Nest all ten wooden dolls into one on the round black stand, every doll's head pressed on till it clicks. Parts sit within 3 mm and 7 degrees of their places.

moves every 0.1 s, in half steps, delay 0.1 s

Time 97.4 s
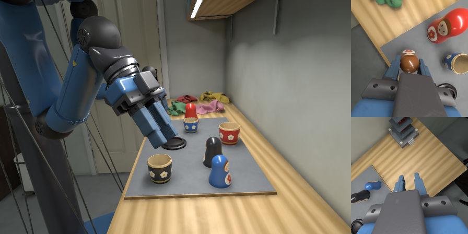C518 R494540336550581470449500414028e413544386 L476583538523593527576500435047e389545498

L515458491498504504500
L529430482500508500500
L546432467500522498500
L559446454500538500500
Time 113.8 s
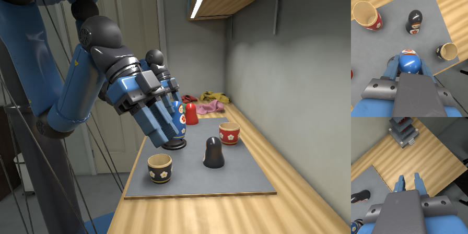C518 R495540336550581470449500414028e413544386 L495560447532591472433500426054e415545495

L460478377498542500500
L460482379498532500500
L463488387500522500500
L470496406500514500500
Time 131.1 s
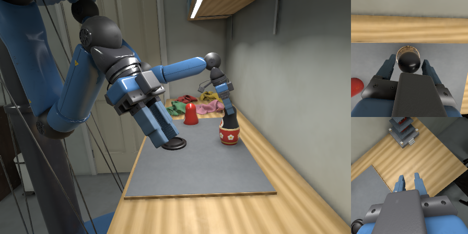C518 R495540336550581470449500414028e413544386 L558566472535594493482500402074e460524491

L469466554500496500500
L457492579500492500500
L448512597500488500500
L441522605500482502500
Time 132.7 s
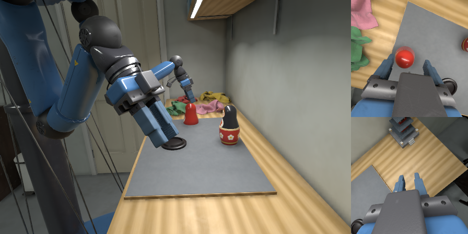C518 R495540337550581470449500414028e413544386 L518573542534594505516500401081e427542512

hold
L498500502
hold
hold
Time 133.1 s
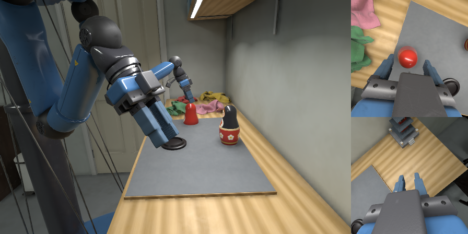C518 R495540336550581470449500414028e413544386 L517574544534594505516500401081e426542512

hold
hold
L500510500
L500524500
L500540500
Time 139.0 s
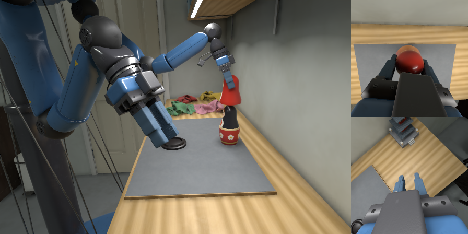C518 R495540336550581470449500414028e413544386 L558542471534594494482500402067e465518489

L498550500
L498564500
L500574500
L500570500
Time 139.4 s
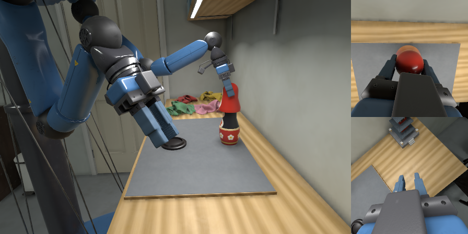C518 R495540336550581470449500414028e413544386 L558554471533594494482500402067e463521490

L498558500
L500542500
L500530500
L498522500
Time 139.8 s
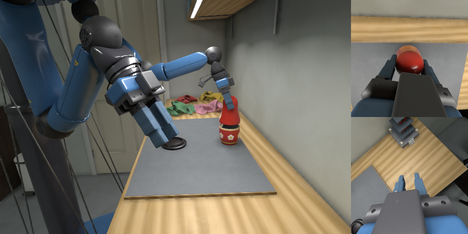C518 R495540336550581470449500414028e413544386 L558566471533594494482500402067e461523490

L498510500
hold
L500498500
hold
L500500500
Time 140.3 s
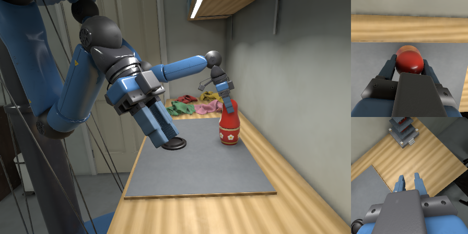C518 R495540336550581470449500414028e413544386 L558569471533594494482500402067e461523490

L500508500
L500516502
L498520502
L498520500
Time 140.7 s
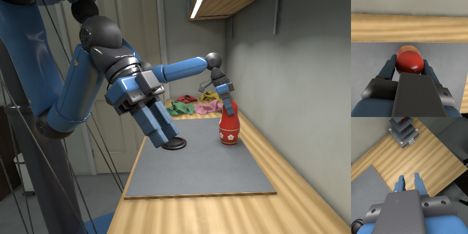C518 R495540336550581470449500414028e413544386 L558571471533594494482500402067e460523490

L498524500
L498530500
L500530500
L498530500
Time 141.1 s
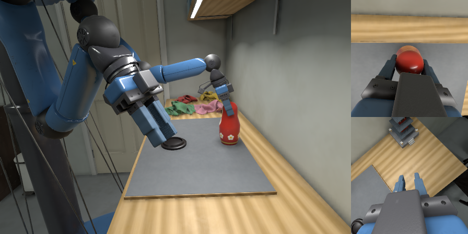C518 R494540337550581470449500414028e413544386 L558572471535594494481500402067e460523490

hold
hold
L498528500
hold
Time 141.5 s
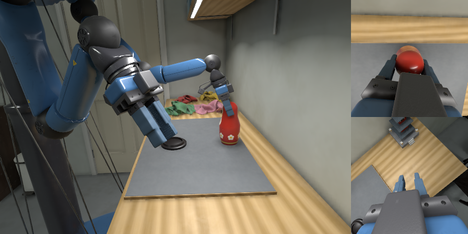C518 R494540336550581470449500414028e413544386 L558572471535594494481500402067e460523490

L498524500
L498512500
L496494500
L486468499
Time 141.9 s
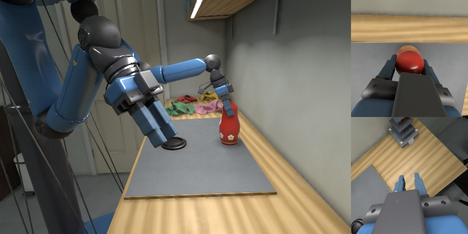C518 R495540336550581470449500414028e413544386 L558572471533594494481500402067e460524490

L470442498
L438446500500504498500
L406466502500506498500
L386486501500510498500
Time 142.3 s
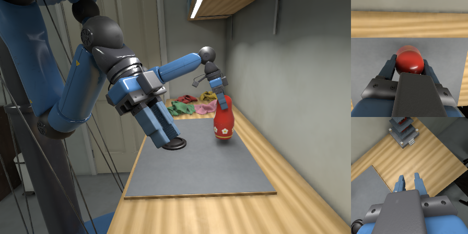C518 R495540336550581470449500414028e414544385 L548564471533594493480500402067e455527491

L378494500500512498500
L374500502500514500500
L374500502500514500500
L378500500500512500500
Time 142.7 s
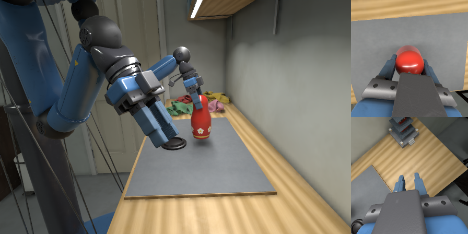C518 R495540336550581470449500414028e413544386 L518563472533594490470500405067e428541495

L384500501500510500500
L402500502500506500500
L424502501500504500500
L448502501
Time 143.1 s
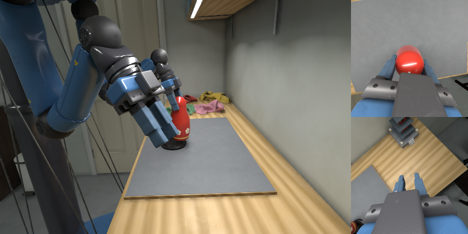C518 R494540336550581470449500414028e413544386 L497563472532594488465500406067e410545499

L468502500
L484500501
L492498499
L496498500
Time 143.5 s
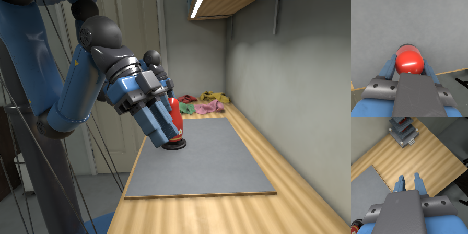C518 R495540336550581470449500414028e413544386 L492564472532594488465500407067e406546501

hold
hold
hold
hold
L500508500
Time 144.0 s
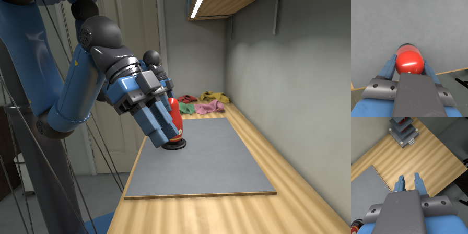C518 R495540336550581470449500414028e413544386 L492564472532594488465500406067e406546501

L500520502500500502500
L498524502
L498520500
L498510500
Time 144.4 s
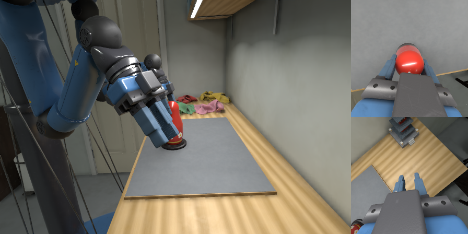C518 R495540336550581470449500414028e413544386 L492569472531594488465500406067e404546501

L500502500500500500513
hold
hold
hold
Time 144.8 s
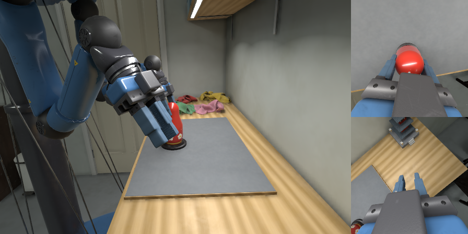C518 R495540336550581470449500414028e413544386 L492570472531594488465500406067e404546501

hold
hold
hold
hold
L500486500
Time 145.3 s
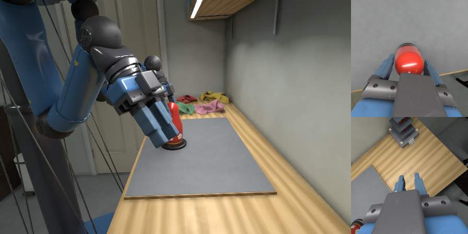C518 R495540336550581470449500414028e413544386 L492570472531594488465500406080e404546501

L500470500
L498454500500500498500
L496444502
L492446503497500492500
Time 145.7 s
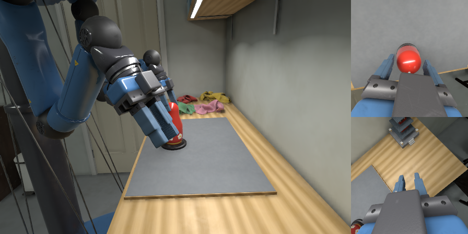C518 R495540336550581470449500414028e413544386 L492561472532594488465500407080e407546500

L492456503493500482514
L490468503490500475500
L490476503488500469500
L490480503490500469500
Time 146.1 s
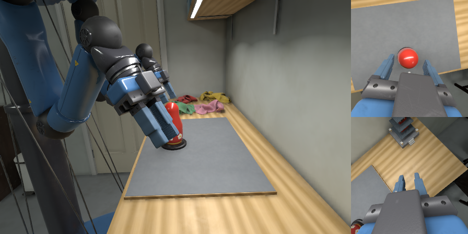C518 R495540336550581470449500414028e413544386 L490553473548586482465500406088e397546503

L490482503492500475500
L490486503493500484500
L490488503495500490500
hold
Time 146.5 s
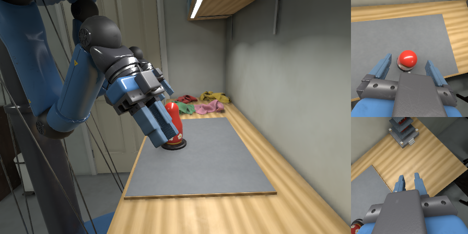C518 R495540336550581470449500414028e413544386 L487550474559577478465500406094e386544506

L498498502
hold
hold
hold
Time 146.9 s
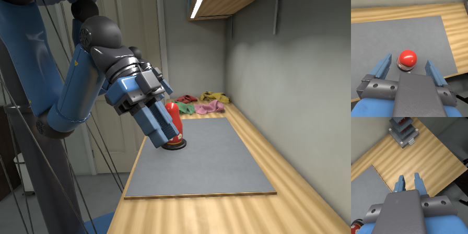C518 R495540336550581470449500414028e413544386 L487549474560577477465500406094e386544507

hold
hold
hold
hold
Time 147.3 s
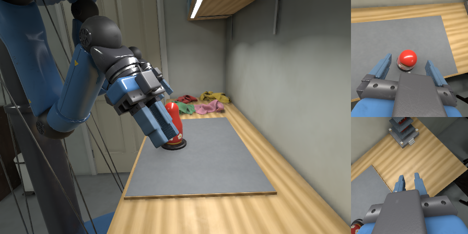C518 R495540336550581470449500414028e413544386 L487549474560577477465500406094e386544507

done
